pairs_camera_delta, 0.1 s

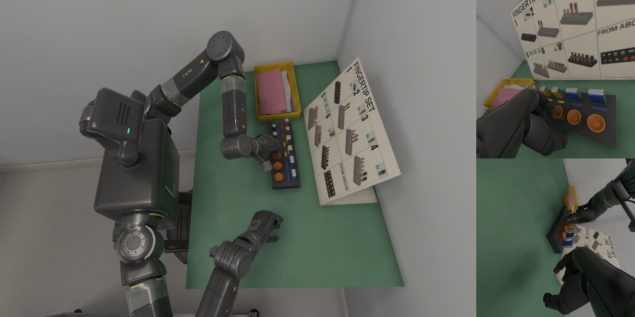R 118 221 728, 68 36 63, 7 -90 44, 25, tips 15 19 125, 15 75 126, 6 43 74, -10 40 66, -21 40 59. L 119 1 846, 21 49 84, -71 67 -22, 25, tips 15 -19 125, 15 -75 125, 6 -43 74, -10 -41 66, -22 -39 59. Base. Camera 846, -14 -44 -89

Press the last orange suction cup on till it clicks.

R: position x=+0 y=+0 z=+0 rotation rx=-0.1 ry=+0.0 rz=+0.0 grip=+1 thumb thumb_x=+0 thumb_y=+0 thumb_z=+0 index index_x=+0 index_y=+0 index_z=+0 middle middle_x=+0 middle_y=+0 middle_z=+0 ring ring_x=+0 ring_y=+0 ring_z=+0 little little_x=-1 little_y=+0 little_z=+0 | L: position x=+0 y=+1 z=+2 grip=+1 thumb thumb_x=+0 thumb_y=+0 thumb_z=+0 index index_x=+0 index_y=+0 index_z=+0 middle middle_x=+0 middle_y=+0 middle_z=-1 ring ring_x=+0 ring_y=+0 ring_z=-1 little little_x=+0 little_y=+0 little_z=+0 | base forward=+0 left=+0 turn_left=+0.0
